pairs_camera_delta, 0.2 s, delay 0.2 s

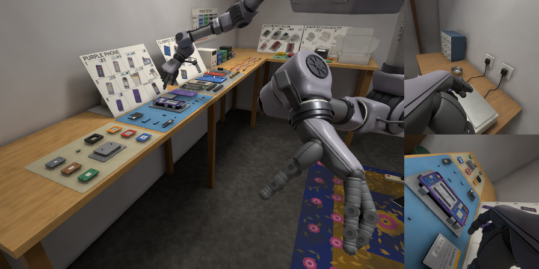R -185 -268 1303, -32 77 55, -50 36 -79, 43, tips 15 7 124, 24 86 126, 5 44 74, -11 40 67, -27 38 60. L 139 110 325, -49 87 -3, -71 -38 59, 96, tips 15 12 123, 26 -105 124, 5 -106 125, -16 -106 122, -40 -102 103. Base. Camera 457, -1 -88 -48

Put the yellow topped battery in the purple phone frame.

R: position x=-1 y=+13 z=+8 thumb thumb_x=+0 thumb_y=+0 thumb_z=+0 index index_x=+0 index_y=+0 index_z=+0 middle middle_x=+0 middle_y=+0 middle_z=+0 ring ring_x=+0 ring_y=+0 ring_z=+0 little little_x=+0 little_y=+1 little_z=+0 | L: position x=+0 y=+0 z=+0
